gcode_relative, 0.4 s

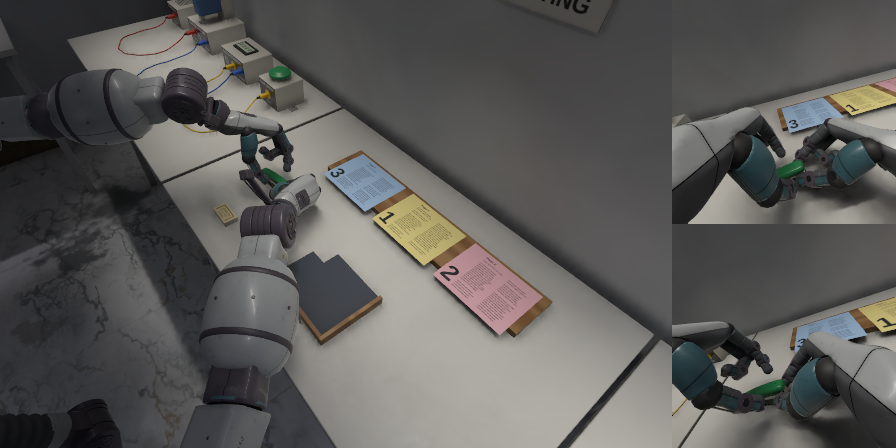R 688 196 809, 8 82 -57, 99 -12 -3, 0, tips 21 43 153, 24 72 155, 9 55 79. L 687 230 841, 4 -34 -94, -100 -5 -3, 25, tips 22 -27 153, 22 -90 154, 8 -55 93. Base. Camera 366 -424 1453, 41 53 -75, 79 -61 0

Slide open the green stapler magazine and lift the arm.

T2 G91 G1 X0.4 Y-0.7 Z-16.2 A0.0 B0.0 C0.0 S25.6
